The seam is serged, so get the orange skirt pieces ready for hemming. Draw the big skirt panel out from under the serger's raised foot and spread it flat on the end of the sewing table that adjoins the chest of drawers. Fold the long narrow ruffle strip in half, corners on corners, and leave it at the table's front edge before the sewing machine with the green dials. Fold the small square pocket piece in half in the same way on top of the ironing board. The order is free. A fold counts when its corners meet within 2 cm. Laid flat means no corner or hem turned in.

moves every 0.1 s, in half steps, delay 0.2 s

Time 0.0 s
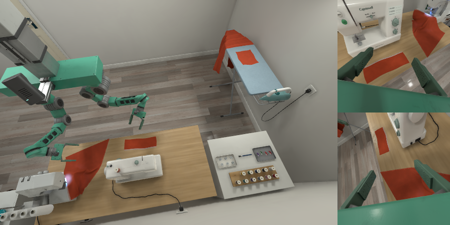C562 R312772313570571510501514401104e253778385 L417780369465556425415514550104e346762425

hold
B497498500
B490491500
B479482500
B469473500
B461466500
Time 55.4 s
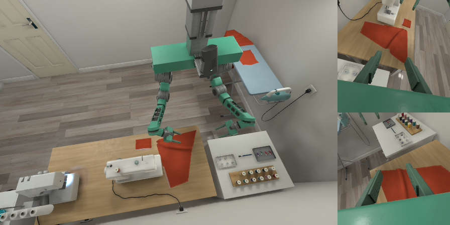C562 R518774339581558497497499400060e479762431 L589774347419557487483500599060e607761441

R521480492 L518482489e511468475
L503496500
R499504504
hold
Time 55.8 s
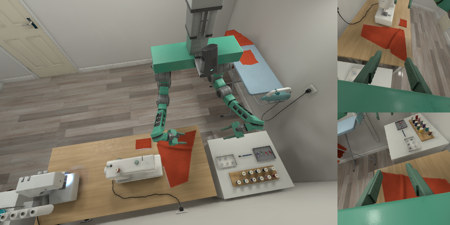C562 R523769337581558509511501401060e480760422 L594769344418557492490500599060e611754435

hold
hold
R464520513499508499480 L483522519500494500470e486510533
R428540526499516499500 L468544536500486500500e471528568
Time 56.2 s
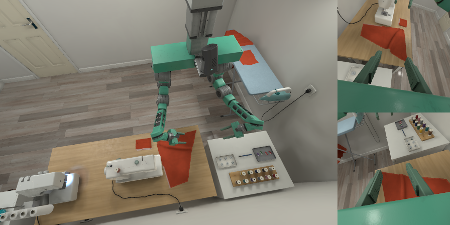C562 R524769337581558509510501401060e480761422 L593769344419557492490500599060e610754435

R402556541501520499500 L456562552500480500500
R403554542501520499500 L456562552500480500500
R407552535500520500500 L460554545500480500500
R407554535500522500500 L458558546500480500500
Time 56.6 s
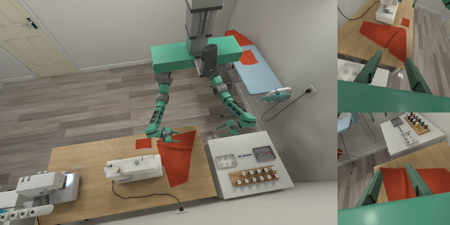C562 R508778343582557499499500400053e478765433 L586779352420558482479500598058e604761450

R407558537500522500500 L456562549500478500500
R408558533500522500500e511488542 L454564548500478500500e467530597
R411564527500520500500 L453566544501478501500
R413570524501522501500 L448570542500478500500
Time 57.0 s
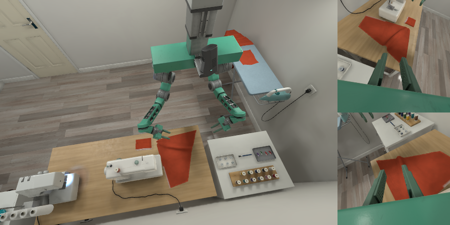C562 R490789350581557487484500401040e479766442 L578790361424558471465500594030e597766468

R419582518501522501500e505508512 L444578541500476500500e483514603
R424586512499522501500 L443582540500474500500
R431590505499522501500 L444584535500472500500
R438588500499522501500 L446580530500472500500
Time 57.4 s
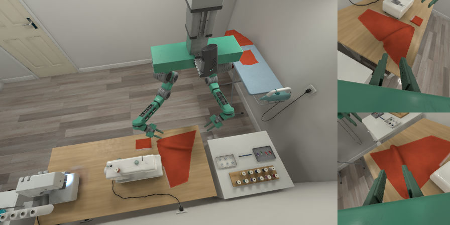C562 R474803354579556475470500405040e480767445 L568805369429558460450500587030e594769487

R443582500501520501500 L450576528500476500500
R452574500501518501500 L454566524499478501500
R456562498500514503500 L461556519499482501500
R466552499499512501500 L468546517499484501500
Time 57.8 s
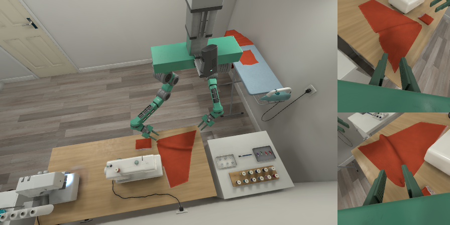C562 R463819354575557465458500409040e479771444 L558820375437558449437500578030e599767500

R479532500 L479528511500490500500
R492512500500504500500 L490512505
hold
hold
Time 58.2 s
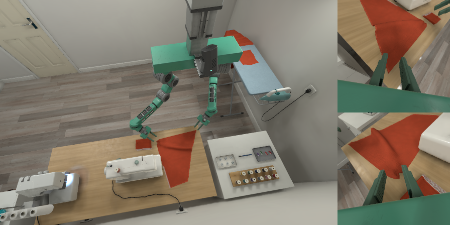C562 R458826354573557461453500412040e478772444 L553826377441558444431500573030e604766503

R500500500
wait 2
R510524504501500501470e500498500 L485524484e505522483
R519548509 L472548472
R525562511 L464562465
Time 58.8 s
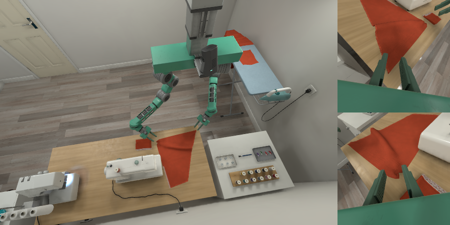C562 R458826354572557461453500412040e478772444 L553826377441558444431500573030e604767502

R519556509 L472556472499498501500
R512554508 L482552484
R506548505 L493546493
R501538501 L500536497
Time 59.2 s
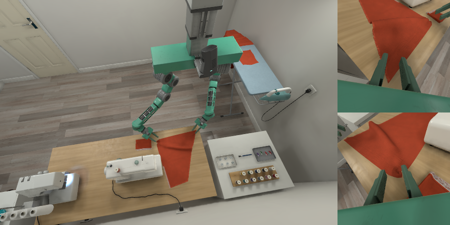C562 R462837356572557461453500412031e479774445 L547837371441557443431500572030e605773494

R500530500 L499528499
R499516499 L500514500
L500506500
hold
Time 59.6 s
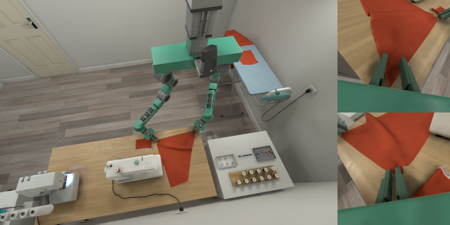C562 R462844356572557461453500412010e478775444 L546844370441557443431500572030e605775492

hold
hold
R499502504 L499502510
R498502509 L497504519
R495502512 L496504526
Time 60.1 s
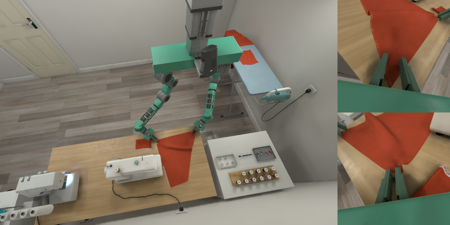C562 R462845356572557461453500412010e478775444 L546844370441557443431500572030e605775492

R494502513 L494504527
R494502513 L496504529
R495502514 L496504529503502500500
R495504514 L496504529
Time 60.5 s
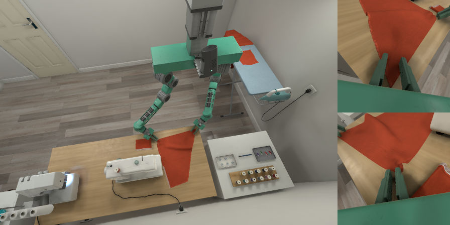C562 R462845357572557461452500412010e479775444 L546844374441557443431500572030e607773496

R495504514 L494506527
R495504514 L494506527501500499500
R494502516 L494504527
R495490512 L497494521
